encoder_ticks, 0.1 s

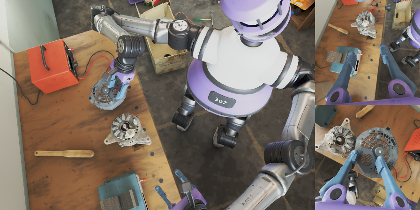R joints 93 82 -57 137 -95 110 77, 364 -390 242, 45 -24 -86, -47 -88 0, 46. L joints 98 -4 -66 27 -58 98 -74, 582 -61 278, -33 -69 -65, -90 43 1, 61. Torso joints 215. Camera 603 -54 977, -31 -20 -93, -43 90 -5
3109,2977,1396,3603,967,3295,2921,46,3162,2001,1295,2351,1391,3164,1210,61,215

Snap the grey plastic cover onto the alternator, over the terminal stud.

3205,2865,1284,3556,950,3358,3069,36,3163,2001,1296,2350,1392,3165,1211,61,213
